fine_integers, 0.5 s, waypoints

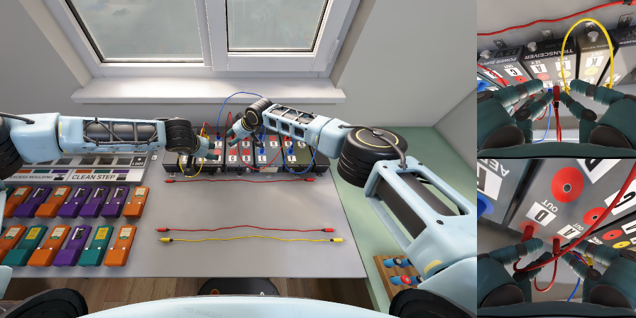R 655 11 89, 38 33 -86, -67 74 -1, 32, tips 19 -24 109, 19 24 109, -19 16 131, -19 -15 131. L 543 128 126, 49 -7 -87, 18 98 2, 32, tips 19 24 109, 19 -24 109, -19 -11 132, -19 12 132. Base. Head 0 53. Camera 129 1 636, 60 0 -80, 0 -100 0
65514,1052,8880,-9432,24568,2480,3196,1857,-2408,10910,1857,2408,10914,-1857,1570,13063,-1857,-1478,13087,54335,12775,12587,2382,26137,-393,3178,1857,2391,10918,1857,-2407,10899,-1857,-1148,13171,-1857,1189,13249,0,0,0,5,9250

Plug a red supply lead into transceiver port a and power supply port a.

65433,908,10328,-9425,24582,2509,3172,1857,-2424,10934,1857,2383,10927,-1857,1592,13040,-1857,-1574,13132,53959,12425,13312,2383,26137,-391,3202,1857,2404,10925,1857,-2428,10910,-1857,151,12604,-1957,-231,12669,11,-3,0,9,9249
